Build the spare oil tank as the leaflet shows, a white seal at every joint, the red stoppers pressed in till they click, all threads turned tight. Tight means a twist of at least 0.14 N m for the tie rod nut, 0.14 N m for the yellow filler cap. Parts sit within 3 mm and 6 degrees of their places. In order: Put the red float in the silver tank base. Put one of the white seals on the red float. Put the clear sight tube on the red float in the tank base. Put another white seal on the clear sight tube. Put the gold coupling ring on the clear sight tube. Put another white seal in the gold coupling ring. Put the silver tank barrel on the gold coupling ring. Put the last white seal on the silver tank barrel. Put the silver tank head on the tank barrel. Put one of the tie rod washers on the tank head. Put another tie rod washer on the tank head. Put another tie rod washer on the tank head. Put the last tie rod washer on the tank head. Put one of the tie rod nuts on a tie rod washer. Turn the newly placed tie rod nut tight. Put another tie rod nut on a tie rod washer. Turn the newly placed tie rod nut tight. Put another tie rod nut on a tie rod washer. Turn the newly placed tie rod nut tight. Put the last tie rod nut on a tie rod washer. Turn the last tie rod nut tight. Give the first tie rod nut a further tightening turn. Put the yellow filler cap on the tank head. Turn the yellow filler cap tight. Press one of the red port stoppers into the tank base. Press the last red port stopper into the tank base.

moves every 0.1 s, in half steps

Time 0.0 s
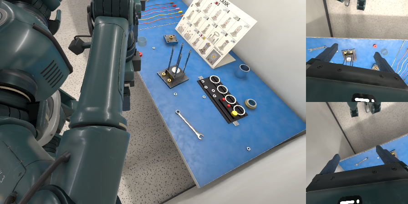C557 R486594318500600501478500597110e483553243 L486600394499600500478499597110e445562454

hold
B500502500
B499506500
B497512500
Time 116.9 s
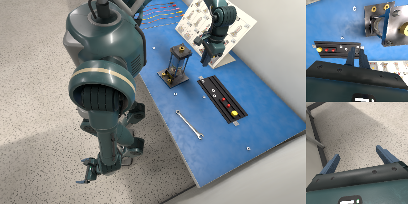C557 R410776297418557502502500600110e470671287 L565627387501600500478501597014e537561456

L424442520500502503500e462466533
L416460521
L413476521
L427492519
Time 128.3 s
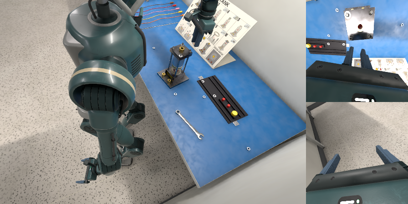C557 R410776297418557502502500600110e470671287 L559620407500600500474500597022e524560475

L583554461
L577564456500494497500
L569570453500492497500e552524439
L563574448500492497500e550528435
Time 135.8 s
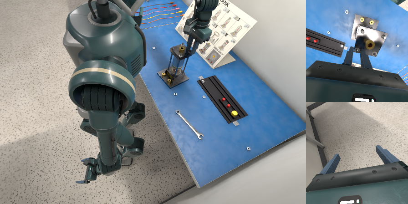C557 R410776297418557502502500600110e470671287 L552623400500600500445500583021e526557469

L539466492498504499500
L570496488500506500500e525506471
L584536486500508500500e538518464
L578564487501510498500
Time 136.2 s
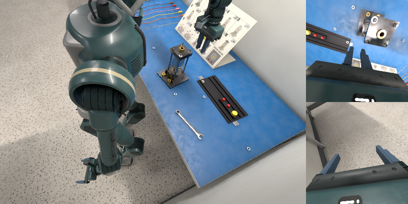C557 R410776297418557502502500600110e470671287 L562620398500600500447500585021e530558464

L569584490501510498500
L559594492501508498500
L549600492500508500500
L540600493498508499500e533548477
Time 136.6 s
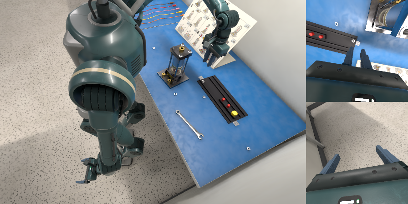C557 R410776297418557502502500600110e470671287 L576640396499600500454499589021e539568458

L529602495498510499500
L521598496500508497500
L512582497501506498500
L507558500500504500500
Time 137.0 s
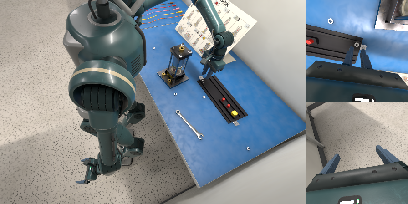C557 R410776297418557502502500600110e470671287 L581658395500600500458500591021e544578454

L503528500500504500500
hold
L500500500
hold
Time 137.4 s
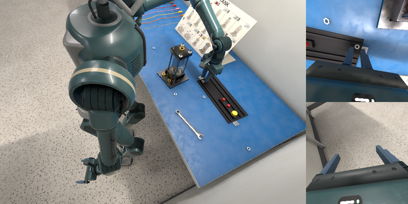C557 R410776297418557502502500600110e470671287 L581663395500600500460500592021e545580454

hold
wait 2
L505512491
L505522484
L504526485
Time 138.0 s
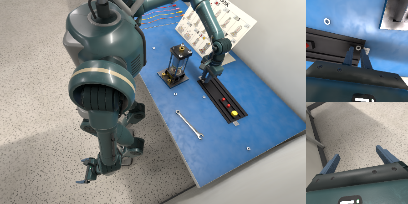C557 R410776297418557502502500600110e470671287 L582666393500600500460500592021e546581452

L502520494
L502512497
L503504492
L506504489
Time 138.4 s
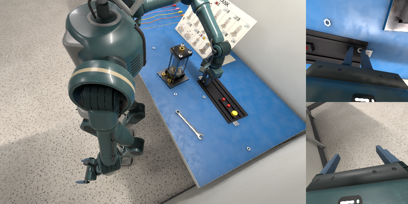C557 R410776297418557502502500600110e470671287 L582668392500600500460500592022e547583451

L504504488498500499500
L504504488
L504504488
L502498494
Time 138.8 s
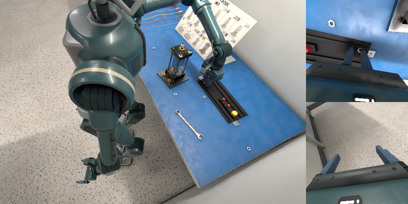C557 R410776297418557502502500600110e470671287 L583668390500600500460500592022e547583449

L499492502
L494488511
L493488515e492482514
L496494512e495490509
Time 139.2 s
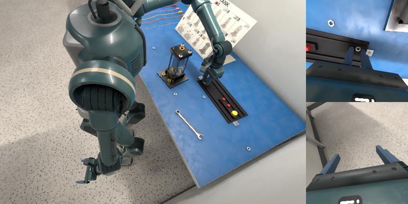C557 R410776297418557502502500600110e470671287 L583666391500600500460500592021e546581451

Le498494503
L499500502
hold
hold
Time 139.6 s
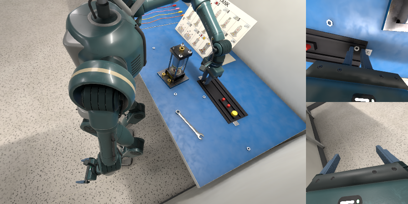C557 R410776297418557502502500600110e470671287 L582666392500600500460500592021e546580451

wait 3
L501508498
L503514500
L503516500
L501514498
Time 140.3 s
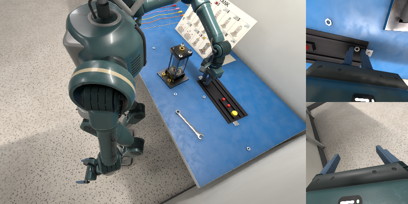C557 R410776297418557502502500600110e470671287 L583668392500600500460500592021e547582451

hold
L498506499
L498506499500500500489
hold
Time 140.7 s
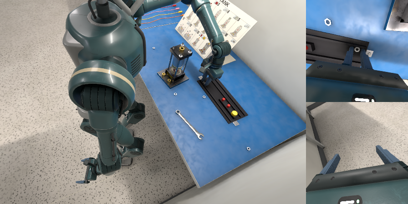C557 R410776297418557502502500600110e470671287 L583668392500600500460500592022e547582450

hold
hold
hold
hold
L498486503499496502500
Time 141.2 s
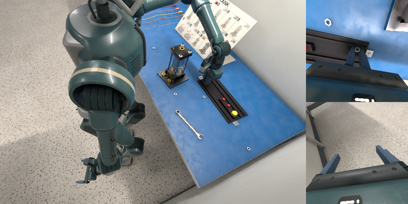C557 R410776297418557502502500600110e470671287 L583668392501600500460500592014e547582450

L492462507499492502500
L485432516500484500500
L476416527500476500500
L470408532500472500500
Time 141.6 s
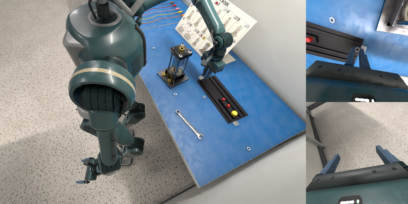C557 R410776297418557502502500600110e470671287 L581659394500600500453500588014e543575456

L466408534499470502500
L462408533500468503500e455446541
L457406533500468503500e452446539
L453410532500468500500e449452539
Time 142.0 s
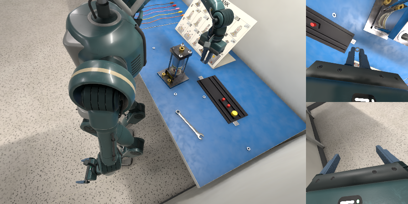C557 R410776297418557502502500600110e470671287 L574639401500600500434500575014e534564465

L446414531500468500500e447460540
L438420528499468502500e445464538
L429426523500468503500e445468536
L418440518500468503500e444472533
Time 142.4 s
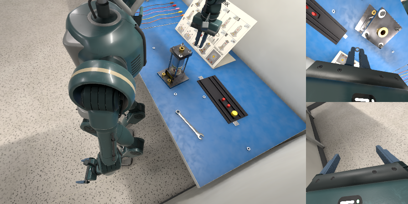C557 R410776297418557502502500600110e470671288 L560620408501600500417501556014e522556473

L406458511500468503500e446476531
L403484498499468502500e454480523
L405508489499470502500e465484513
L425520485500476503500
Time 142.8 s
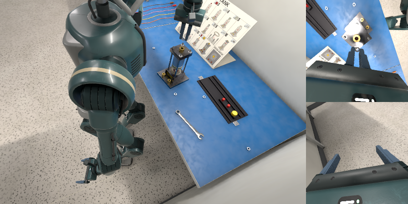C557 R410776297418557502502500600110e470671287 L540615409501600500407501536014e512552478

L450520487500484503500
L476512492499492502500
L491506498
hold
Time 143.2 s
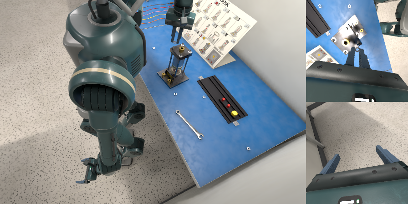C557 R410776297418557502502500600110e470671287 L533617407500600500404500528014e511551478

hold
L501500498
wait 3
L499510492
L497518485
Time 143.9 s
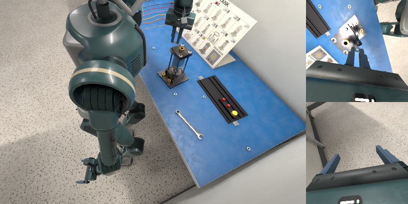C557 R410776297418557502502500600110e470671287 L533618407500600500404500528014e512551478

L497518488
L499514494
L498512499
L500512500
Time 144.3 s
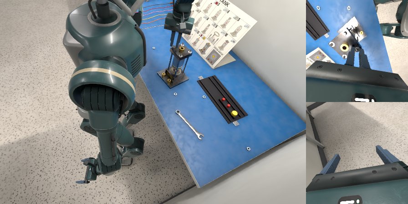C557 R410776297418557502502500600110e470671287 L533621405500600500404500528014e514551476

L500514500
L500518500
hold
hold
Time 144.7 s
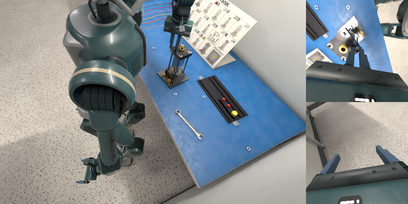C557 R410776297418557502502500600110e470671287 L533624405500600500404500529014e515552476

hold
L501500498501500498510
L501500498501500498508
L500500500
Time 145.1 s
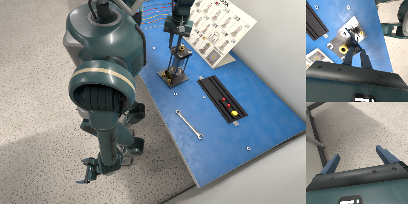C557 R410776297418557502502500600110e470671287 L533624405500600500404500529022e515551475

hold
hold
hold
L500478497
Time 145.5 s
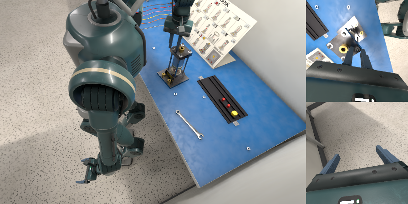C557 R410776297418557502502500600110e470671287 L533624405500600500404500529022e515551476

L496458492e486482495
L487460462500496500500e497468468
L477482432500494500500e514458435
L480510411500492500500e533462412
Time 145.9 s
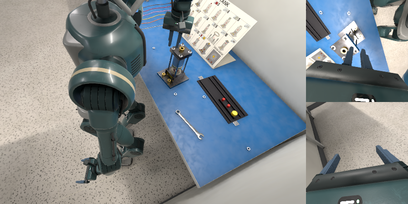C557 R410776297418557502502500600110e470671287 L530617398501600500404500526022e515546469

L490534409499490502500e541472401
L501558417499490502500e547486400
L511572427500490500500
L518584438500490500500
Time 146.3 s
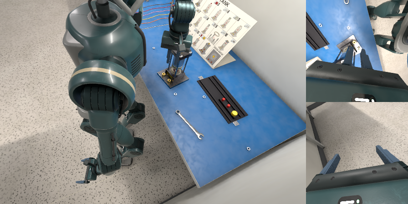C557 R410776297418557502502500600110e470671288 L530628380500600501402500520022e524542448

L525590448498490499500
L529594462498492499500
L532596472498492499500e539538437
L535596484498490499500e536540447
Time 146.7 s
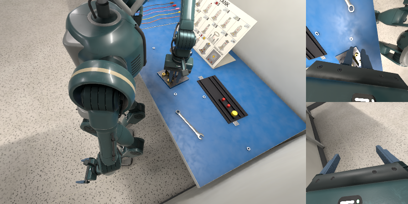C557 R410776297418557502502500600110e470671287 L535647371500600501401500513022e533548432

L536592492498490499500e533542457
L530572500e526536472
L520550503500496500500
L510524503
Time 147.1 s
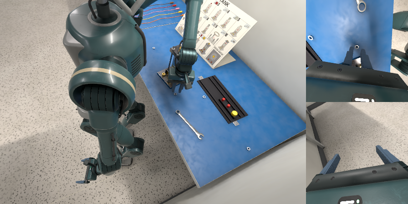C557 R410776297418557502502500600110e470671287 L541662370500600500400500508022e539556426

hold
hold
L500500500
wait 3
L498514499
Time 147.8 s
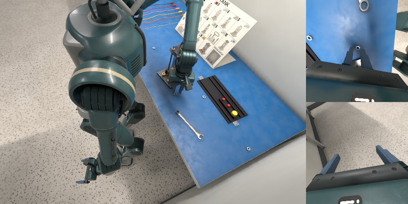C557 R410776297418557502502500600110e470671287 L541663370500600500400500508022e539557425

L497528498
L497532498500502500500
L498522499
L500512500
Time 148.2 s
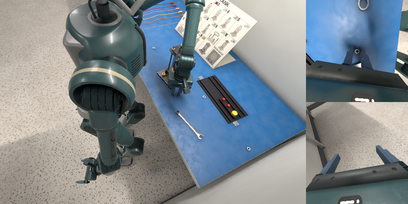C557 R410776297418557502502500600110e470671287 L540669370500600500400500509022e541559422

hold
hold
hold
L502502501500500500486
hold
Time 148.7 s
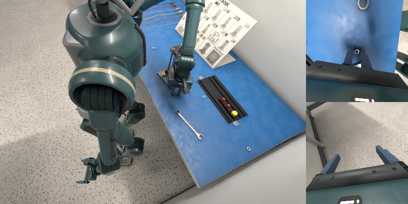C557 R410776297418557502502500600110e470671288 L540669370499600500400499509017e541560422

hold
L503502500
hold
hold
L497480500498498499500
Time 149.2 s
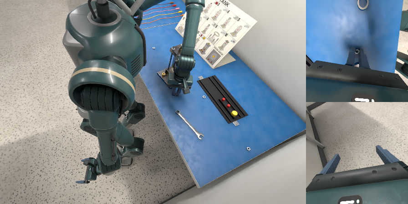C557 R410776297418557502502500600110e470671288 L540669370499600500400499509012e541560422

L492456501498494499500
L478430506500488500500
L464414510502480501500
L462402516500478500500e450436545
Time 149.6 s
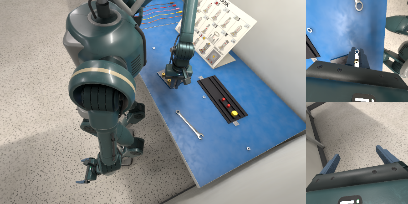C557 R410776297418557502502500600110e470671287 L536656371500600500400500500012e536551428

L467398523500476500500e446440554
L477398530499476502500e447452565
L485398536500476503500e447462572
L493400542502476501500
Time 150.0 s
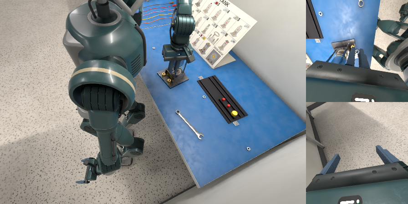C557 R410776297418557502502500600110e470671288 L531634377500600499401500483012e524540441

L501404548502476501500
L518420559499476502500
L534440567499478502500
L539474558500482500500
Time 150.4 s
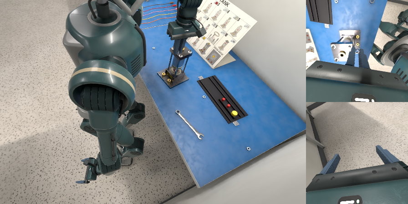C557 R410776297418557502502500600110e470671287 L534617389500600499406499467012e515539458

L535500540503486500500
L523512520503492500500
L509506507
hold
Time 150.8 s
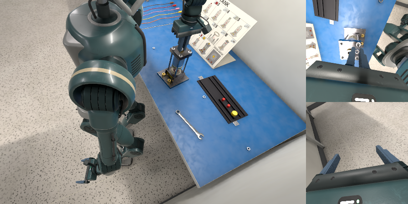C557 R410776297418557502502500600110e470671287 L539618395500600500408500460012e514541462

hold
hold
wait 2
L502508491e501496488
L504514485e507496481
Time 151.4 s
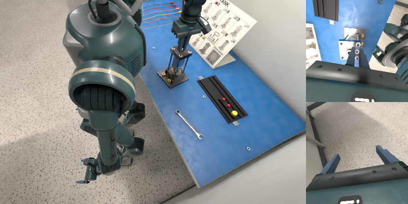C557 R410776297418557502502500600110e470671287 L539618394500600500408500460012e514540461

L504516485e509498485
L503514492e509500492
L501512498
L500510500
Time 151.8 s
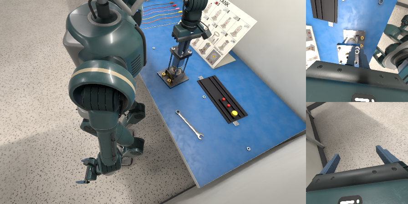C557 R410776297418557502502500600110e470671287 L540621392500600500408500461012e516540458

L500510500
L500510500
hold
hold
